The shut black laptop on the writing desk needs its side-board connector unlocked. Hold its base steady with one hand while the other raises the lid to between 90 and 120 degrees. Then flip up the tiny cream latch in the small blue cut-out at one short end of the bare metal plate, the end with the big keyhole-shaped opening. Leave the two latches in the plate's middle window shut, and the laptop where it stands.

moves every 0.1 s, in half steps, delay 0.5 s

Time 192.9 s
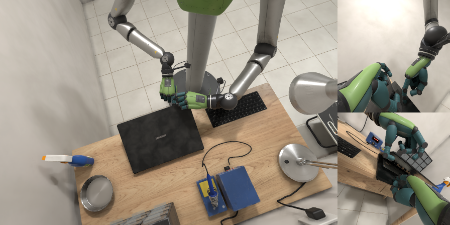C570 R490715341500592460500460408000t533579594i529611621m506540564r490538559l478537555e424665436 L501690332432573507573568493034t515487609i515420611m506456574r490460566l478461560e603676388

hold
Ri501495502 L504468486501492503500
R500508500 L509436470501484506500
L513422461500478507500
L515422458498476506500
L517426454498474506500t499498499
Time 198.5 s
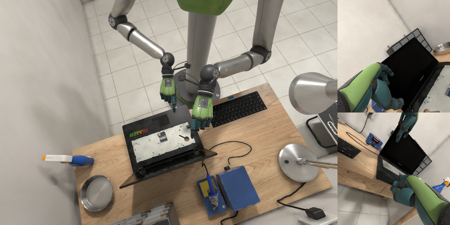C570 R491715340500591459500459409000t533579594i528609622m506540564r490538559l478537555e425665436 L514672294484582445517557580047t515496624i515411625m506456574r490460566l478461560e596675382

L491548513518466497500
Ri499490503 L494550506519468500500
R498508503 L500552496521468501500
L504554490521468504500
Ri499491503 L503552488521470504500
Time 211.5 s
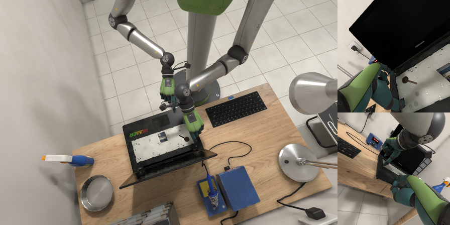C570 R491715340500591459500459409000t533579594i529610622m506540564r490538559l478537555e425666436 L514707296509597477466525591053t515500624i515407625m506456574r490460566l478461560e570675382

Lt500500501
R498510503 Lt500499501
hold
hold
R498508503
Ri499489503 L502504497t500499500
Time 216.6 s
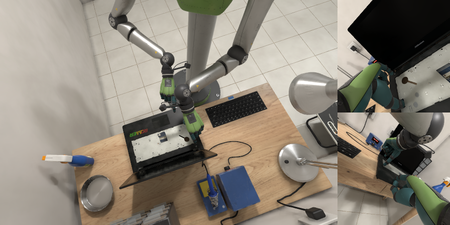C570 R491715340500591459500459409000t533579594i529610621m506540564r490538559l478537555e425666437 L514707296509597477466525591053t515500625i515407625m506456574r490460566l478461560e570674381

L500498496
hold
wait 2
Ri498487503 L499496497
hold
L499498494
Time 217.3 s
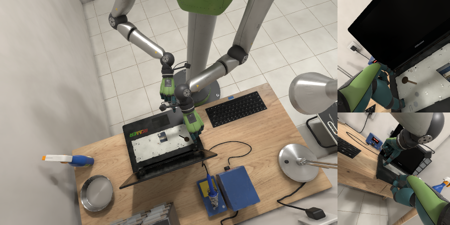C570 R491715340500591459500459409000t533579594i529610621m506540564r490538559l478537555e425666437 L514707296509597477466525591053t515500624i515407625m506456574r490460566l478461560e570674382

hold
hold
hold
Lt504493500
Lt504494500
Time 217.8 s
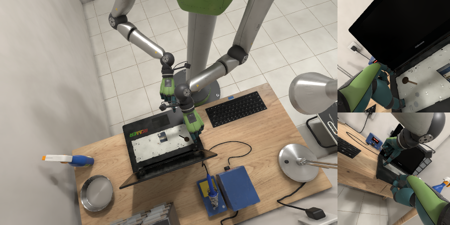C570 R491715340500591459500459409000t533579594i529610621m506540564r490538559l478537555e425666437 L514706296509597477466525591052t516498625i515407625m506456574r490460566l478461560e570674382

hold
Lt504494501
Ri498488504
L500498496
hold
L502498494t503494501
hold
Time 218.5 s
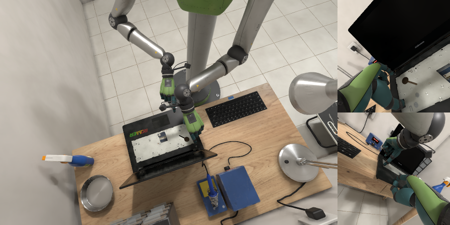C570 R491715340500591459500459409000t533579594i529610621m506540564r490538559l478537555e425666436 L514706296509597477466525591052t515499624i515407625m506456574r490460566l478461560e570674381

hold
L500498496
hold
L500498493
hold
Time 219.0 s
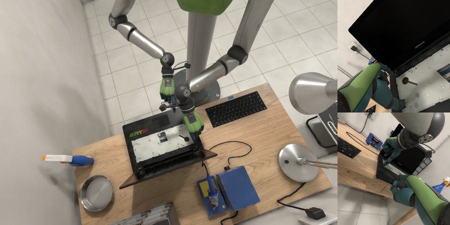C570 R491715340500591459500459409000t533579594i529610621m506540564r490538559l478537555e425666437 L514706296509597477466525591053t516499624i515407625m506456574r490460566l478461560e570674381

L500498496t503492500
hold
hold
hold
Lt502491501
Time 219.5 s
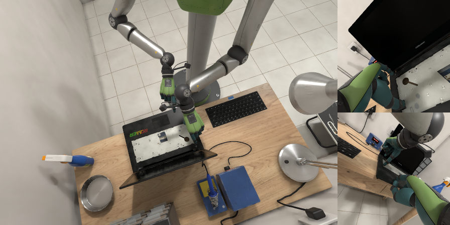C570 R491715340500591459500459409000t533579594i529610621m506540564r490538559l478537555e425666437 L514706295509597477466525591054t515501625i515407625m506456574r490460566l478461560e570674381

hold
L500498496
L500496496
hold
L502494494
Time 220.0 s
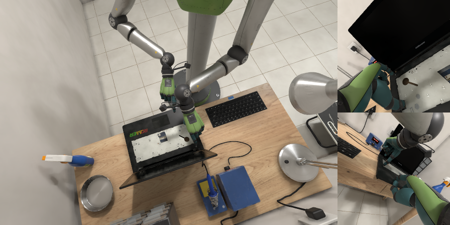C570 R491715340500591459500459409000t533579594i529610621m506540564r490538559l478537555e425666437 L514706295509597477466525591054t516500624i515407625m506456574r490460566l478461560e570674381

L502488494
L502482494t501493501
L499478497t498504500
L499470497t498507499e506494487
R498508503 L499476497e508494484
L501490498e505496492
R498510503
hold
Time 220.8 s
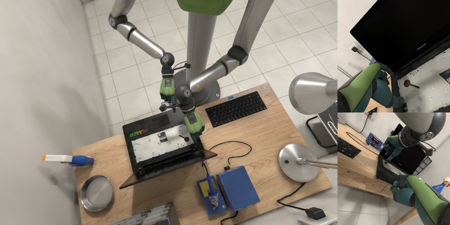C570 R491715340500591459500459409000t533579594i529610621m506540564r490538559l478537555e425666437 L515704294509597477466525591046t517492625i515407625m506456574r490460566l478461560e570674380

Lt500499500i500501500
R496500502 L499488513494506498500t500503500i500497500
R495486504502502501500 L497472534485516498500t500500501i500500501
R484480514497502501500 L499462547479522499500t500504500i500496500
R469480523490500501500i500496501 L498458548479524499500t500501500i500499500
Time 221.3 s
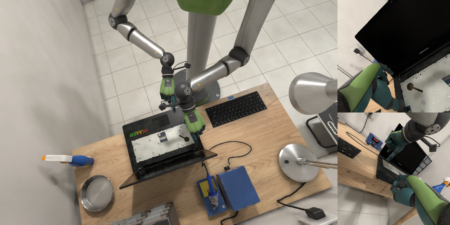C570 R491715340500591459500459409000t533579594i529610622m506540564r490538559l478537555e425666436 L515699294509597476466525590053t515499624i515407625m506456574r490460566l478461560e571673378

R458482528483500501500i501505498 L498458548479524499500t500505500i500495500
R458486532481500500500i501509497e468478551 L499458547479524499500t500502500i500497500
R457484534481500500500i501510497 L499458549478524498500t500505500i500496500e558504513
R456484531481500500500 L498460548478524498500t500503500i500499500
R455486533481500500500 L498458548479524499500t500505499i500496499
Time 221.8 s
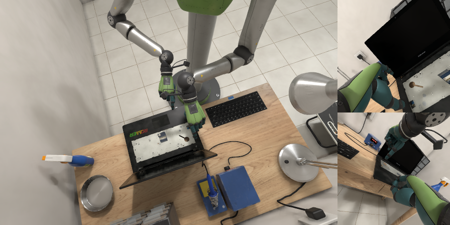C570 R488712342500590457499457410000t533579594i527598625m506540564r490538559l478537555e423665438 L514693301507593465477536590056t515502624i515404626m506456574r490460566l478461560e577676382

R456488531481500500500 L499460547479524499500t500501500i500499500
R456486531481500500500 L500460548478524498500t500504499i501496499
R458486532481500500500 L500460548479524499500
R468490525486500500500 L499470535484518499500
R486496510 L500488514
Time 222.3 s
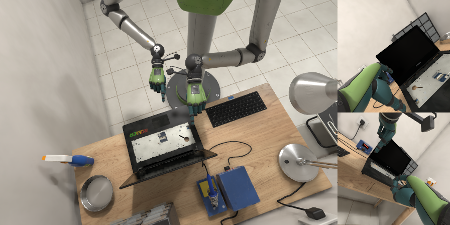C570 R477707350499582443500443418000t533579594i528609622m506540564r490538559l478537555e415658452 L514682312499585447496553585065t515508624i515399625m506456574r490460566l478461560e592678387

hold
hold
hold
hold
hold
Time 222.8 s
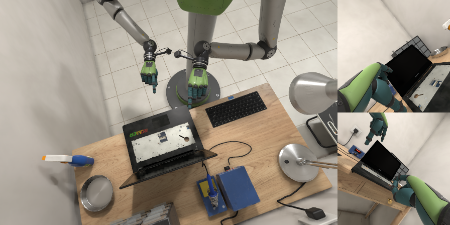C570 R466703358499572430500430428000t533579594i529610621m506540564r490538559l478537555e410651463 L513671324487574434514567573072t515512623i515395624m506456574r490460566l478461560e604677390

hold
hold
hold
hold
hold
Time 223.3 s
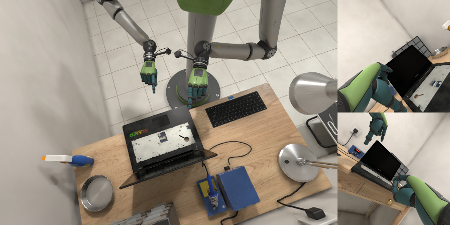C570 R466703358499572430500430428000t533579594i529610621m506540564r490538559l478537555e410651463 L513671324487574434514567573072t515512623i515395624m506456574r490460566l478461560e604677390

hold
hold
hold
hold
hold
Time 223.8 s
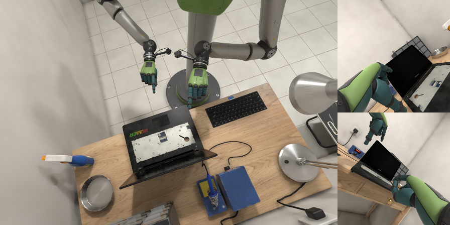C570 R466703358499572430500430428000t533579594i529610621m506540564r490538559l478537555e410651463 L513671324487574434514567573072t515512623i515395624m506456574r490460566l478461560e604677390

done
